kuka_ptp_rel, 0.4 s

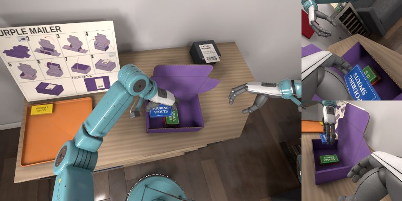R joints 41 41 -7 98 85 -98 -7, 461 -260 162, -29 30 -91, 72 69 0, 42, tips 16 18 124, 21 75 125, 4 75 125. L joints 59 16 -41 91 72 -91 -35, 480 33 120, -1 1 -100, -2 100 1, 85, tips 15 2 125, 21 -97 125, 4 -98 125. Torso joints 319. Base. Camera 261 140 694, 40 -11 -91, -8 -99 8

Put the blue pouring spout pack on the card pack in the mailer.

R: GRIP(42.1)
L: PTP_REL {A1 0.75, A2 -7.48, A3 -4.36, A4 -7.34, A5 -3.75, A6 4.20, A7 -1.91}
L: GRIP(69.8)
